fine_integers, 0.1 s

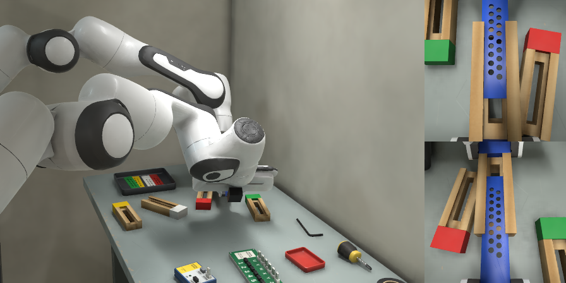R 729 154 63, 13 62 -77, 97 -26 -5, 24. L 769 308 61, -11 -44 -89, -97 25 -1, 40. Camera 200 -1006 596, 36 88 -30, 93 -38 1
72920,15423,6329,-20739,-15708,-6998,2427,76882,30758,6136,16729,-21726,4090,3971

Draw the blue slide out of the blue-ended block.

72134,12358,6389,-20779,-15729,-6889,28,76883,30760,6138,16730,-21725,4093,2997
